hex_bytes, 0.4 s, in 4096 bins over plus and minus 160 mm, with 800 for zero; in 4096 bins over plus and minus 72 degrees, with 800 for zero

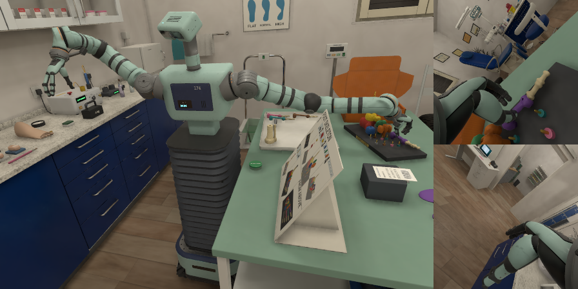R -603 204 984, 0 100 0, -28 0 -96, 81, tips 13 -10 103, 18 89 104, 3 90 105. L 784 530 1079, 16 96 21, -97 19 -16, 19, tips 13 -23 104, 18 -55 105, 4 -55 105. Base. Camera 600, -3 44 90, 100 8 0

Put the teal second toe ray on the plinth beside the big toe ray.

80080080080080080000080080080080080080080080080079E78F45B800800800B4D80180E8008057F28008007F4800800800800
